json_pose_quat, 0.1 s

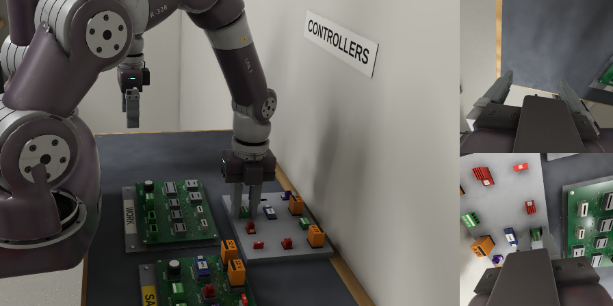R 424 -7 29, -1 -1 -100, -100 8 1, 25. L 245 357 97, 0 0 -100, 0 -100 0, 94. Base. Camera 126 -764 540, 29 85 -43, 95 -29 7
{"right": {"position": [0.424, -0.007, 0.029], "rotation": [0.004, 0.677, -0.736, 0.000], "gripper": 0.025}, "left": {"position": [0.245, 0.357, 0.097], "rotation": [0.002, -1.000, 0.000, 0.002], "gripper": 0.094}, "base": [0.000, 0.000, 0.000]}

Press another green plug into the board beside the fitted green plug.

{"right": {"rotation": [0.005, 0.677, -0.736, 0.000], "gripper": 0.000}, "left": {"position": [0.245, 0.357, 0.096]}}
